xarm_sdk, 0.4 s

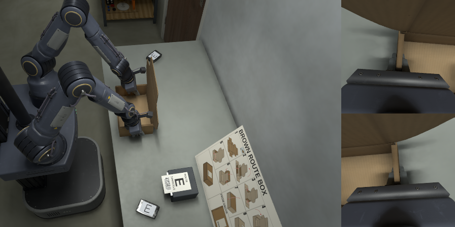R 474 -104 22, 34 -2 -94, -5 -100 0, 9. L 490 135 23, 37 -2 -93, -6 -100 0, 10. Base. Camera 341 -722 1177, 21 51 -84, 97 -22 12
right.set_servo_cartesian([474.4, -104.4, 22.4, 179.9, -20.1, -2.8])
right.set_gripper_position(72)
left.set_servo_cartesian([490.5, 134.9, 23.5, -180.0, -21.5, -3.2])
left.set_gripper_position(78)
base.move(0.0, 0.0, 0.0)

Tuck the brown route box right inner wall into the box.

right.set_servo_cartesian([475.4, -104.6, 6.3, 180.3, -22.0, -2.8])
right.set_gripper_position(188)
left.set_servo_cartesian([490.2, 136.3, 19.2, -179.9, -22.0, -3.2])
left.set_gripper_position(77)
base.move(0.0, 0.1, 0.0)
